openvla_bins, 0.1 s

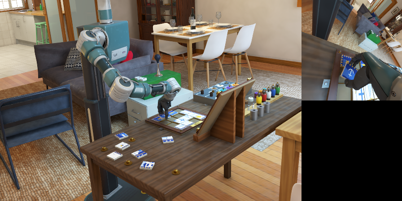R 75 81 1988, 7 94 34, -36 -30 88, 50, tips 15 15 124, 24 80 125, 7 80 125, -10 42 56, -22 41 51. Base. Camera 1605, -7 -94 -34

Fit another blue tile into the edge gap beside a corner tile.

129 124 143 127 110 122 95 128 128 128 128 128 128 128 128 128 128 128 128 128 128 128 128 128 128
